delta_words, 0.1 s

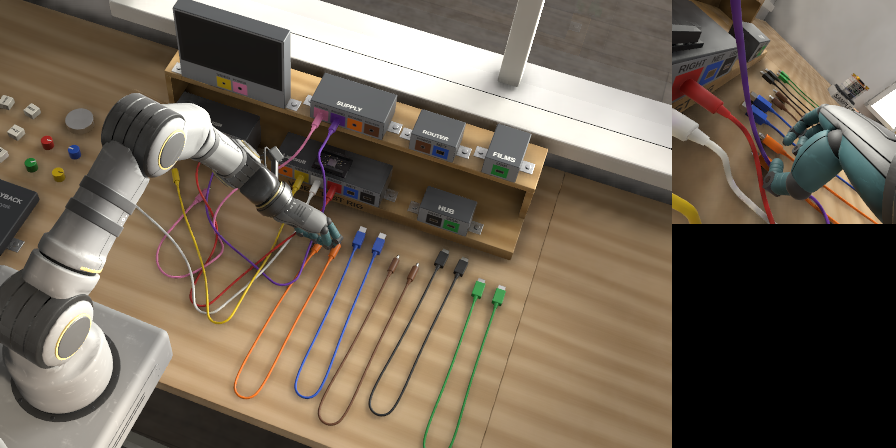R 26 1358 877, 23 97 -1, 85 -20 -48, 11, tips 14 22 91, 14 56 91, 5 36 62. Base. Camera 2160, 3 83 56, 100 -4 0

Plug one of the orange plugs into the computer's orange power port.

R left 2 down 15 away 2 cw 1 close 1t500500500i500500500m500501500
